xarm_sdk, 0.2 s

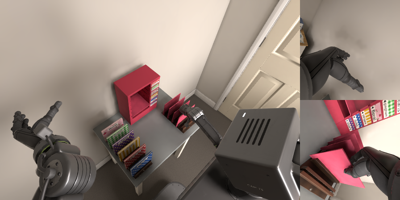R 427 -388 121, -1 -43 -90, 100 0 -1, 0, tips 13 31 105, 22 42 106, 7 42 105, -8 34 50, -17 32 45. L 491 272 731, 86 -50 -12, -47 -86 21, 81, tips 13 10 103, 18 -89 104, 3 -89 105, -11 -90 102, -24 -88 86. Base. Camera 153 225 1076, 43 -42 -80, -66 -75 4
right.set_servo_cartesian([427.3, -388.4, 121.4, -179.6, 25.2, 90.1])
right.set_gripper_position(0)
right.move_thumb(13.5, 31.0, 104.7)
right.move_index(22.3, 41.9, 105.5)
right.move_middle(7.0, 42.1, 104.7)
right.move_ring(-7.8, 33.5, 49.8)
right.move_little(-16.7, 32.0, 45.2)
left.set_servo_cartesian([491.1, 271.6, 731.5, 120.2, -76.0, 30.2])
left.set_gripper_position(850)
left.move_thumb(12.7, 10.3, 103.3)
left.move_index(17.7, -89.0, 104.3)
left.move_middle(3.3, -89.5, 105.3)
left.move_ring(-10.5, -90.1, 102.1)
left.move_little(-23.6, -87.9, 85.7)
base.move(0.0, 0.0, 0.0)

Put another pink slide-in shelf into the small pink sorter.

right.set_servo_cartesian([427.5, -384.0, 142.2, -179.5, 25.3, 90.2])
right.move_thumb(15.7, 54.7, 94.7)
right.move_index(17.5, 31.9, 101.5)
right.move_middle(4.1, 32.5, 99.0)
right.move_ring(-8.0, 33.8, 49.4)
right.move_little(-16.2, 31.9, 45.3)
left.set_servo_cartesian([491.2, 271.6, 731.5, 120.2, -76.0, 30.2])
base.move(0.0, -0.1, 0.0)
